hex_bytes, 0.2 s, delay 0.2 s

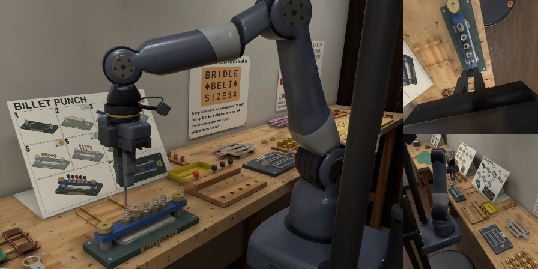R -147 264 635, 0 100 0, 74 0 -67, 15. Base. Camera 413, 1 26 97, 100 -3 0

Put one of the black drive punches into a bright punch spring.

8007FF86D800800800FFF800800800
